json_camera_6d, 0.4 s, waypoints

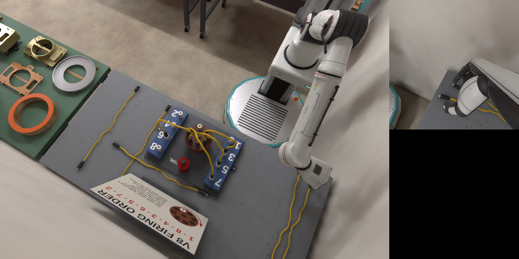R 499 173 1050, 10 19 98, 88 44 -18, 46, tips 23 20 176, 21 114 178, 9 62 106, -14 57 94, -30 56 84. Base. Camera 1129, -1 -37 -93
{"arm": {"position": [0.499, 0.173, 1.050], "rotation": [0.468, -0.876, 0.121, 0.878, 0.445, -0.176], "gripper": 0.046, "thumb": [0.023, 0.020, 0.176], "index": [0.021, 0.114, 0.178], "middle": [0.009, 0.062, 0.106], "ring": [-0.014, 0.057, 0.094], "little": [-0.030, 0.056, 0.084]}, "base": [0.000, 0.000, 0.000]}

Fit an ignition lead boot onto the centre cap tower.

{"arm": {"position": [0.499, 0.184, 1.078], "rotation": [0.466, -0.876, 0.124, 0.879, 0.442, -0.177], "gripper": 0.048, "thumb": [0.021, 0.019, 0.177], "index": [0.022, 0.114, 0.178], "middle": [0.009, 0.062, 0.105], "ring": [-0.014, 0.057, 0.094], "little": [-0.029, 0.056, 0.084]}, "base": [0.000, 0.000, 0.000]}
